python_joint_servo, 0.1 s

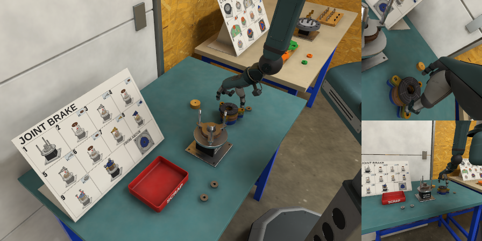R joints -50 56 120 -34 -8, 362 372 95, 8 -4 -100, 55 83 1, 57, tips 15 -3 124, 15 96 125, 6 44 74. Torso joints 811. Base. Camera -464 643 790, 73 -7 -69, -10 -100 0
arm.servo_j([-0.868, 0.976, 2.096, -0.593, -0.148])
arm.gripper.move(0.057)
arm.move_thumb(0.015, -0.003, 0.124)
arm.move_index(0.015, 0.096, 0.125)
arm.move_middle(0.006, 0.044, 0.074)
torso.move(0.811)
base.move(0.000, 0.000, 0.000)

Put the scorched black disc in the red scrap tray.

arm.servo_j([-0.867, 1.039, 2.062, -0.622, -0.149])
arm.move_thumb(0.014, -0.002, 0.124)
